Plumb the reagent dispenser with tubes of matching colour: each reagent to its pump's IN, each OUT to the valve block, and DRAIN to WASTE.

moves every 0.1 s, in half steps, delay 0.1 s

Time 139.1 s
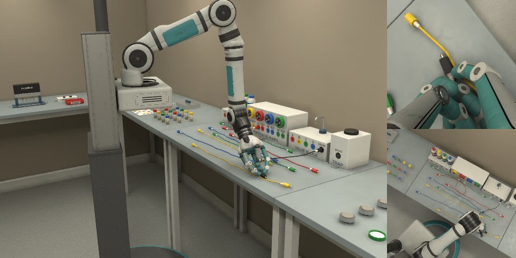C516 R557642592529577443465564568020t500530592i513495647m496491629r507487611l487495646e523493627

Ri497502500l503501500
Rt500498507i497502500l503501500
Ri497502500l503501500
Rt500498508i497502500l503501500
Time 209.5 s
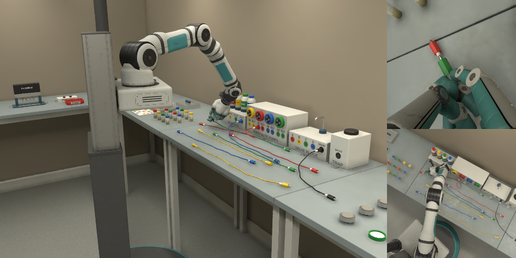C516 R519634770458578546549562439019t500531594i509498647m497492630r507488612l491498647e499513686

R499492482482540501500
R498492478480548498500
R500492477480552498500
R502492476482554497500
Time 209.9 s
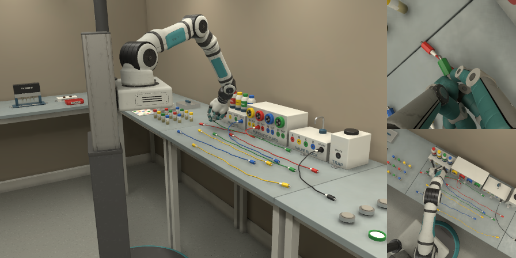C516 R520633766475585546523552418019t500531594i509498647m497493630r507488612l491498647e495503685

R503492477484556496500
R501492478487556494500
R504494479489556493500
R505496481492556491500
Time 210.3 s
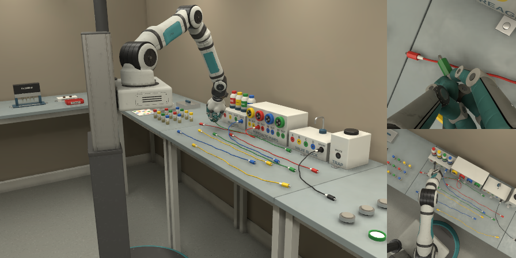C516 R521632762495589544493544410019t500531594i509498647m497492630r507488612l491498647e489494685

R506498483494556490500
R506498483498556489500
R509500483500554488500
R510502485505552488500
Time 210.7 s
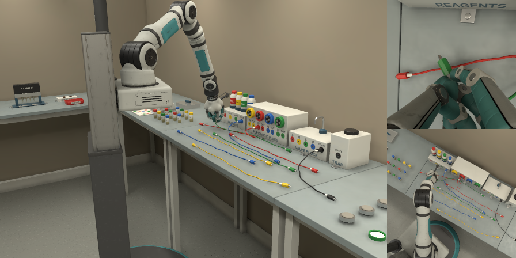C516 R524632759519590540460544419019t500530595i509498647m497492630r507488612l491498647e483490686

R511502487508548486500
R511504487511548487500
R512504488515550486500
R513506487515546486500
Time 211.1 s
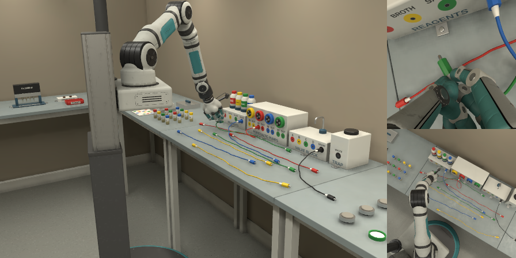C516 R528633757541584535439554442019t500531594i509498647m497493630r507488612l491498647e479491690

R510504489515538486500
R509502492512528488500
R506500494509520492500
R502500496506512494500
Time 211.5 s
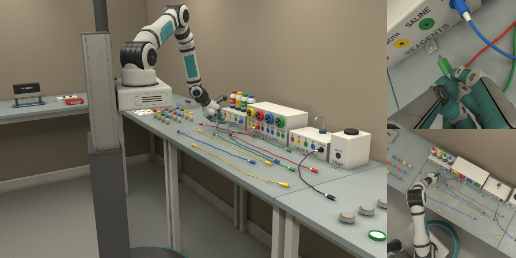C516 R530634755555577532433563461019t500531595i509498647m497492630r507488612l491498647e476495693

hold
hold
hold
hold
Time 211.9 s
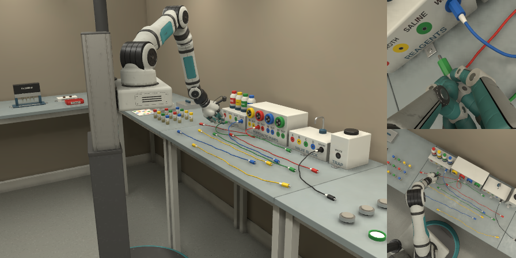C516 R530634755557576531433565463019t500531594i509498647m497493630r507488612l491498647e476495693

hold
hold
hold
hold
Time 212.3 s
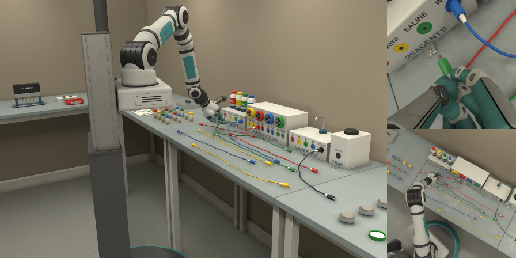C516 R530634755557576531433565463019t500531595i509498647m497492630r507488612l491498647e476495693

R498500497500496500500
R497504495501492502500
R496510493501484502500
R495514491500480500500
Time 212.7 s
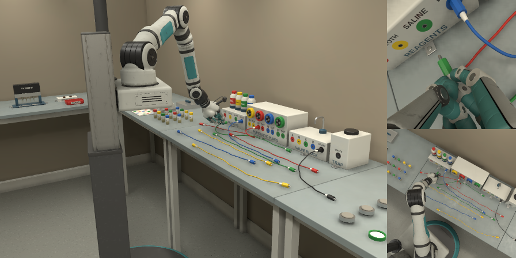C516 R530635755554577535435564459019t500531594i509498647m497493630r507488612l491498647e477495693

R497514490500480500500
R495514491500482500500
R494514494500486500500
R497514495
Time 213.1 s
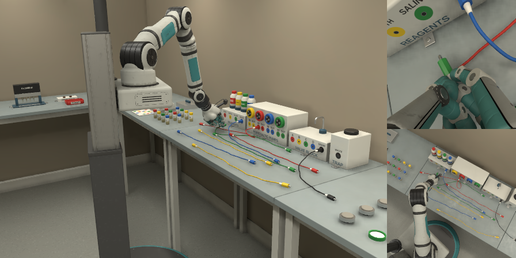C516 R529639754549577541441564450019t500531594i509498647m497492630r507488612l491498647e480497692

R498508497
R499502498
hold
hold
Rt500497503i503499500l497499500
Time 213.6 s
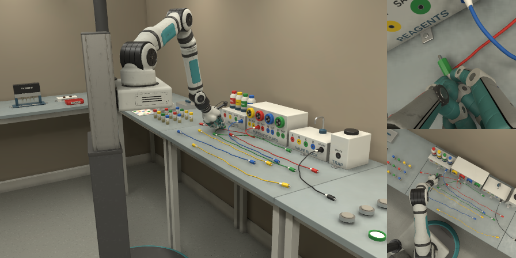C516 R528640754549577542442564450019t500531594i509498647m497493630r507488612l491498647e480498693

hold
hold
Ri503499500
Rt500498506l498499500
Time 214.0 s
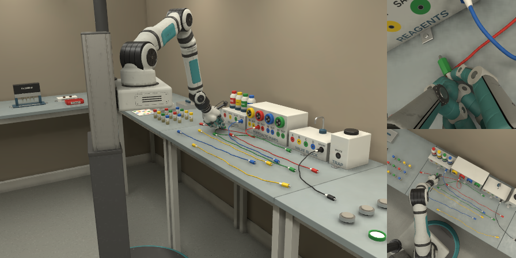C516 R529640754549577542442564450018t500529592i512497647m497492630r507488612l488497647e480498692

Ri502499500l498499500
Rt500498506i502499500l498498500
Rt500499507i502499500l498499500
Ri502499500l498499500
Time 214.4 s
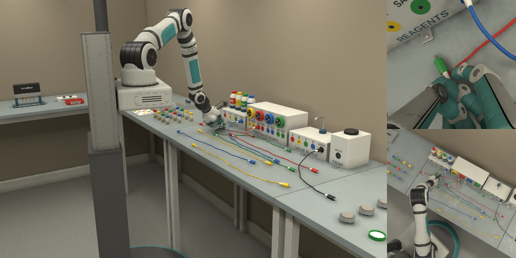C516 R529640754549577542442564450019t500529594i514496647m497492630r507487612l486496647e480498692

Rl498499500
Rt500497505
Rt500497504r503499495
Ri503499500l497499500
hold
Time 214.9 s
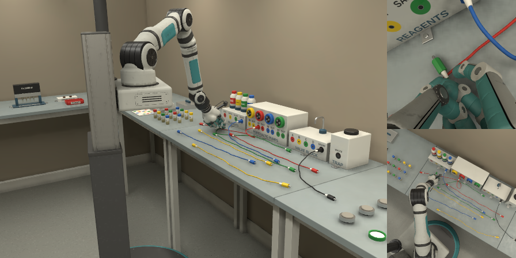C516 R529640754549577542442564450018t500529592i516495647m496492630r507488612l484495647e480498692

Ri502499500
Rt500498506r503499495l500500499
Rt500499507
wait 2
Rt500498506
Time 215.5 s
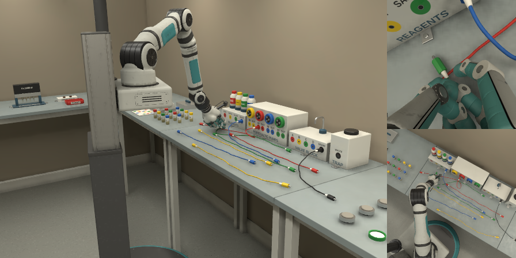C516 R529640754549577542442564450019t500530593i517494647m496492630r507488612l483494646e480498692

Rt500497505
Rt500497504
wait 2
R502490503500496500500t500498507m495496494r504498494
R507484512500492500500r504498494
R511490519500488500500t500499507r504498493
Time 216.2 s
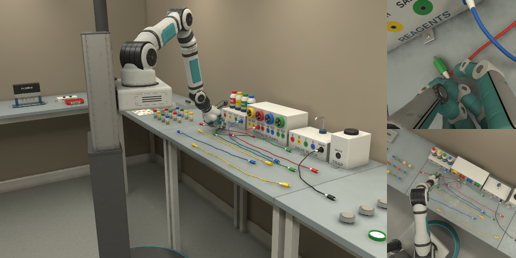C516 R529639756548577543443564449019t500529593i517494647m496492630r507487612l483494646e481497692

R511504522500486500500t500499507m495496494
R506514515
R499518503
R493512492t500497505
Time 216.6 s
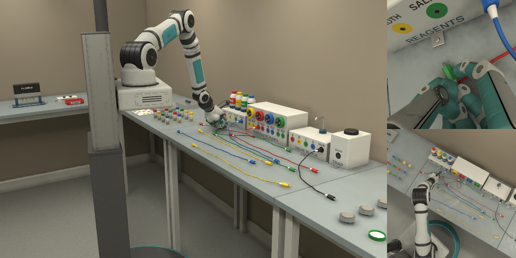C516 R531642759545577546446564445019t500530594i517494647m496492630r507488612l483494646e482501692

R490504487t500497505
R491498489
R496494493
hold
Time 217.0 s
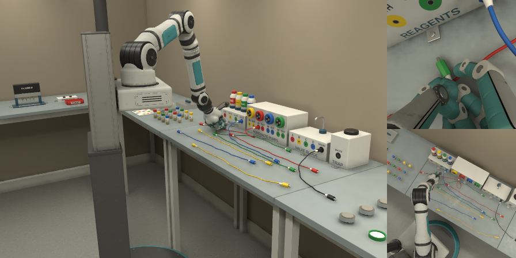C516 R529642757545577546446564445019t500530593i517494647m496492630r507487612l483494646e482500692

hold
Rt500498507
hold
R497498499
R498498504
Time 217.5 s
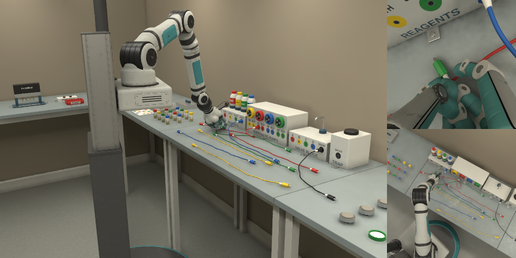C516 R529642757545577546446564445019t500530593i517494647m496492630r507488612l483494646e482500692

R496498509t500498505
R497496507
hold
hold
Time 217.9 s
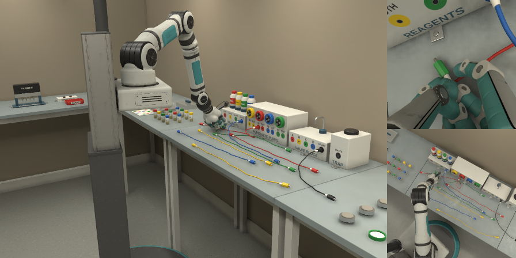C516 R529642759545577546446564445019t500530593i517494647m496492630r507488612l483494646e481501693

R499498498t500498506
hold
Rt500498507
hold
R498498504
R497498507
R498498504t500498505
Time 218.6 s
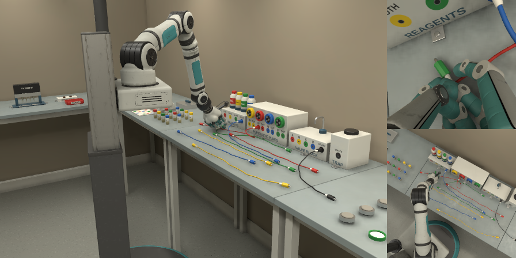C516 R529642760545577546446564445019t500530593i517494647m496492630r507488612l483494646e481501693

hold
R499496498
hold
hold
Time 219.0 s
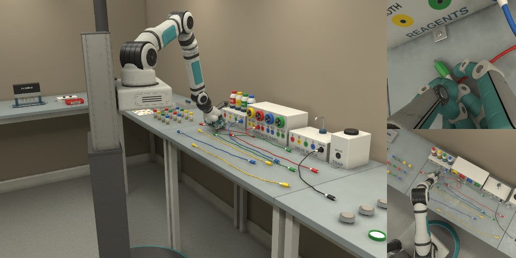C516 R529642760545577546446564445019t500530593i517494647m496492630r507488612l483494646e481501693

Rt500498506
Rt500498507
Ri496501500l503501500
hold
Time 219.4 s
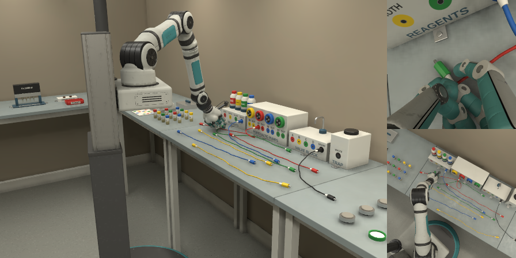C516 R529642760545577546446564445019t500530594i516495647m496492630r507487612l484495646e481501693

Rl503501500
Rt500498505i497501500l503501500
Rt500497505i497501500l503501500
Ri497501500l503501500
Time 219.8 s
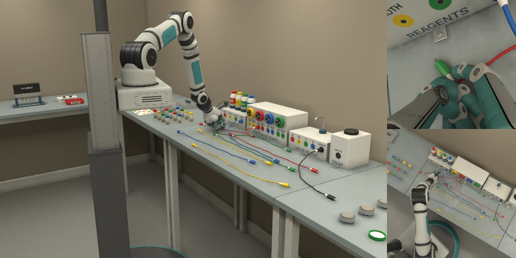C516 R529642760545577546446564445019t500530593i513495647m496492630r507488612l487495646e481501693

Ri496501500l503501500
Rt500498506i497501499l503501500
hold
Rt500499507
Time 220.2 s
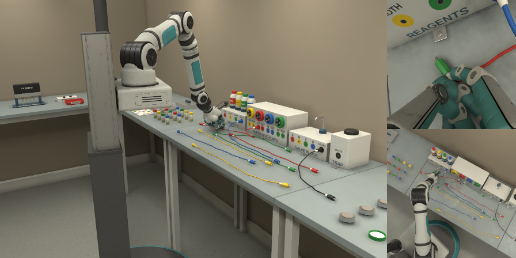C516 R529642760545577546446564445019t500529593i510497647m496492630r507487612l489496647e481501693

Rl502501500
Rl503501499
Rl504502499
Rt500498505i499501500
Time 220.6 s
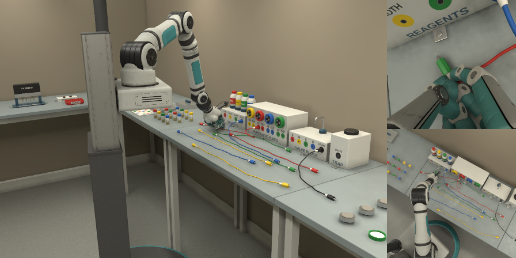C516 R529642760545577546446564445019t500530593i510497647m496492630r507488612l490497647e481501693

Rt500497505l504501498
R499496498
R499494498l501499499
R499490498t500498506i497500499l500498499
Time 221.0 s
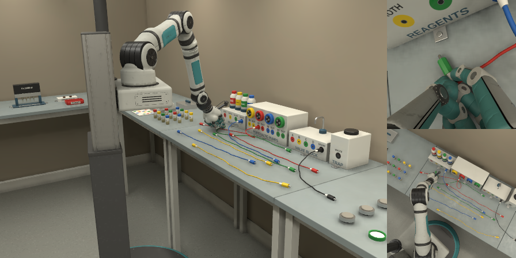C516 R529641760545577546446564445019t500529593i510497647m496492630r507487612l491498647e481501693

R498486497
R498482497t500499507i499499499l499499500
R499478498i501500500
R501474497
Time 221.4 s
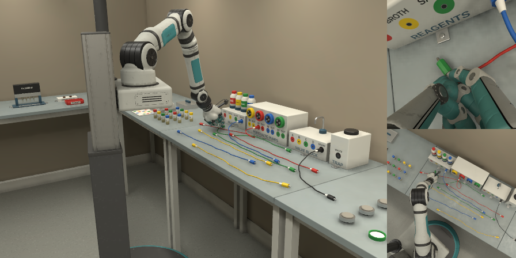C516 R529638760545577546446564445019t500530594i508497646m496492630r507487612l490497646e480498692

R501472497
R499476498t500497505
R499486498
R499494498t500497505
